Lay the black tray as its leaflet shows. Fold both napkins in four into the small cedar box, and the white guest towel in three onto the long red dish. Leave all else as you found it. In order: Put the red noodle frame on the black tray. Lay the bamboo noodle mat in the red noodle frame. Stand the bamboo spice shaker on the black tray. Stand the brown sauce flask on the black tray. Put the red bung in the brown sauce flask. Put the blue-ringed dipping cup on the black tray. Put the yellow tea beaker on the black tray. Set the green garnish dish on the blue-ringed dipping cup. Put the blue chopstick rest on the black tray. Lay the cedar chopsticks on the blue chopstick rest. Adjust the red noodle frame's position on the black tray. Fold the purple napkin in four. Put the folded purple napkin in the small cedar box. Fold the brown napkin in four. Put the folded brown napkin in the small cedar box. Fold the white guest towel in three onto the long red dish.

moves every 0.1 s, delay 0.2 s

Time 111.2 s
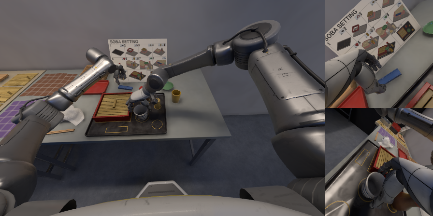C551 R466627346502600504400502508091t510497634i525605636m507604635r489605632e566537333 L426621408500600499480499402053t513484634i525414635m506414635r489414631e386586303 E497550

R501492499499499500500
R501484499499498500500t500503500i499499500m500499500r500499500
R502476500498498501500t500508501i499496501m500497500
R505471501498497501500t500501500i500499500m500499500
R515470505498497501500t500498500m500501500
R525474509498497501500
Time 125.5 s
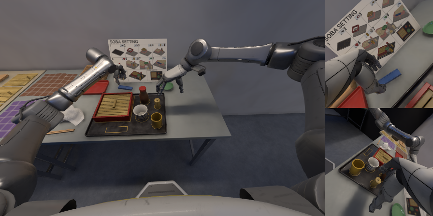C551 R509603359499600499400499496104t509490633i525612635m507612635r489613632e607540319 L426621408500600500480499402053t513484634i525414635m506414635r489414631e386586303 E497550

R498510540501509500500
R493513539501509500500
R492514538501508500500
R492514538501508500500
R492514538501508500500
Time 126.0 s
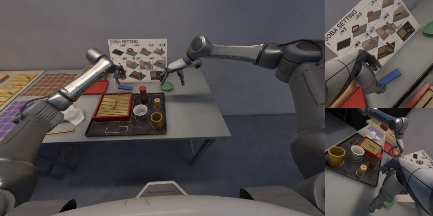C551 R512607381499600499401500515104t509490633i525612635m507612635r489613632e600544323 L426621408500600499480499402053t513484634i525414635m506414635r489414631e386586303 E497550

R492514539502508499500
R492514539502508499500
R491515537501509500500
R492518534501508500500
R495524523502505499500
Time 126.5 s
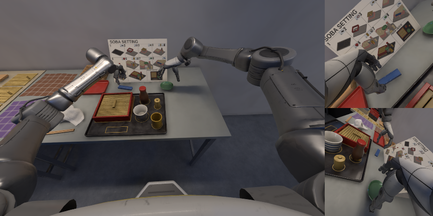C551 R508615403500600499404500530104t509490633i525612635m507612635r489613632e583552330 L426621408500600500480499402053t513484634i525414635m506414635r489414631e386586303 E497550

R497529511502503499500
R498526503
R499519499
R500509498
hold
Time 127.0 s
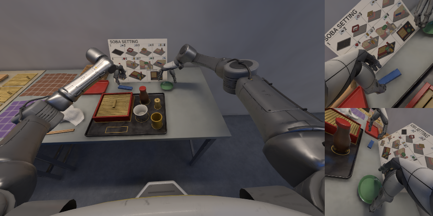C551 R505628415500600499407500538104t509490633i525612635m507612635r489613632e567563332 L426621408500600499480499402053t513484634i525414635m506414635r489414631e386586303 E497550

hold
hold
hold
R501499497
hold
R501499497
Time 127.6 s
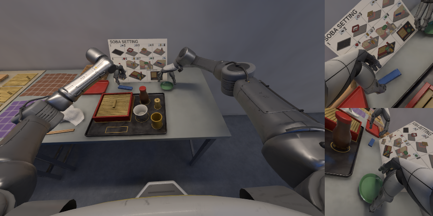C551 R505630415500600500407500538104t509490633i525612635m507612635r489613632e567565332 L426621408500600499480499402053t513484634i525414635m506414635r489414631e386586303 E497550

hold
hold
R501503497
R501507496501500501500
R500509496501500502500
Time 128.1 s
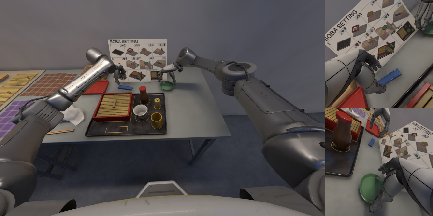C551 R505631415500600500407500538104t509490633i525612635m507612635r489613632e567565332 L426621408500600499480499402053t513484634i525414635m506414635r489414631e386586303 E497550

R500507496
R500504497
hold
hold
hold
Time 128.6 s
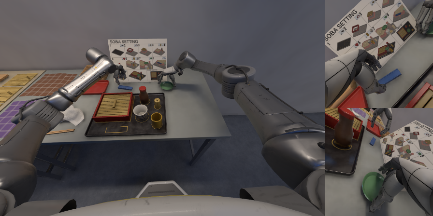C551 R505635414498600501407498538104t509490633i525612635m507612635r489613632e568568331 L426621408500600499480499402053t513484634i525414635m506414635r489414631e386586303 E497550

R501499498
R501501498
R501503498
R501504498
R501504498
R501503498
R501503498
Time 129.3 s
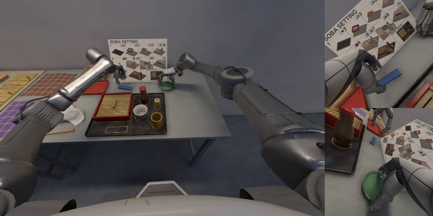C551 R505637414498600501407498538104t509490633i525612635m507612635r489613632e567569331 L426621408500600499480499402053t513484634i525414635m506414635r489414631e386586303 E497550

R501503498
R501502498
hold
hold
hold
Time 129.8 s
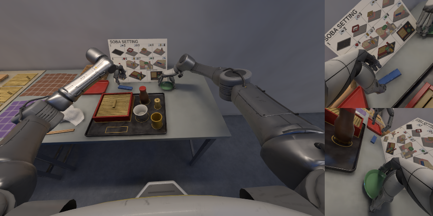C551 R506639414498600501407498538104t509490633i525612635m507612635r489613632e567571331 L426621408500600499480499402053t513484634i525414635m506414635r489414631e386586303 E497550

R500500498t501506501i500497501m500496500r500496500
R500501498t501507501i500495501m500495500r500495500
Rt501506500i500496500m500495500r500496500
Rt500499500i500502499m500495500r500496500
Rm500495500r500496500
Rm500495500r500496500
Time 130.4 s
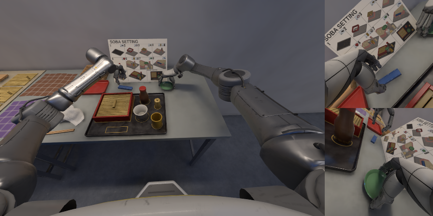C551 R505639414498600501407498538096t510495633i525609635m507607635r489608632e566571331 L426621408500600499480499402053t513484634i525414635m506414635r489414631e386586303 E497550

Rm500495500r500496500
Rt500502500i500496501m500499500r500496500
Rt500508502i500493502m500499500
Rt500513502i500492502m500498500
Rt500514502i500493501m500496500
Rt500513501m500495500
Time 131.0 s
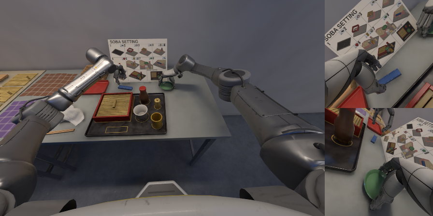C551 R505639414498600501407498538095t509494634i525608636m507602635r489601631e566571331 L426621408500600499480499402053t513484634i525414635m506414635r489414631e386586303 E497550

Rt499511501
Rt499510501
R501498497t499510502
R501496497t499510501
R501494498t499511501
R501491498t499511501
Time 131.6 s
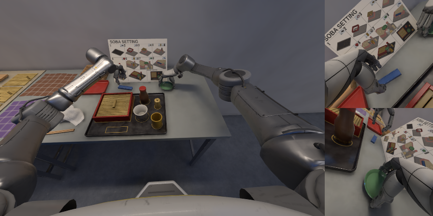C551 R505639414498600501407498538092t510496634i525607636m507602635r489601631e566571331 L426621408500600499480499402053t513484634i525414635m506414635r489414631e386586303 E497550

R501488498t499510501
R501486498t499510502i499494502
R501486498t499510502
R501489497t499511501
R500493497t499511501
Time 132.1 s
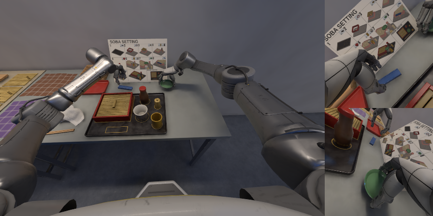C551 R506634414498600501407498538092t510496634i525608636m507602635r489601631e568568331 L426621408500600499480499402053t513484634i525414635m506414635r489414631e386586303 E497550

R500496498t499511501
Rt499510501
Rt499511501
Rt498511501i499493501
R501497497t498510502
